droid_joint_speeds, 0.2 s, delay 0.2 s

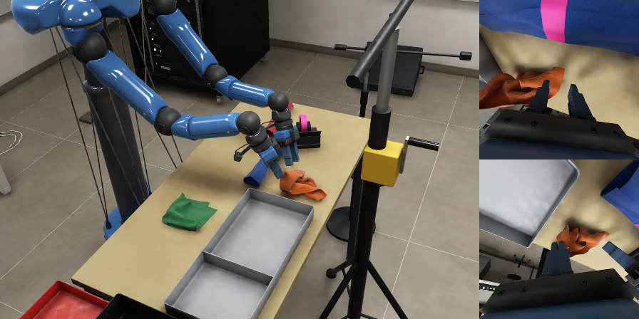R joints -1 45 65 9 -87 -44, 757 -171 122, 38 17 -91, -69 71 -15, 1. L joints -15 43 54 11 -72 10, 735 -1 51, 36 -28 -89, 12 96 -25, 38. Torso joints 685. Base. Camera 1289 -1346 1165, -40 69 -60, 89 46 -6

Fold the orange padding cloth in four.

[0.00, 0.00, 0.00, 0.00, 0.01, 0.00, 1.00, 0.00, 0.00, -0.01, 0.00, 0.02, 0.00, 0.60, 0.003, 0.000, 0.000, 0.00]
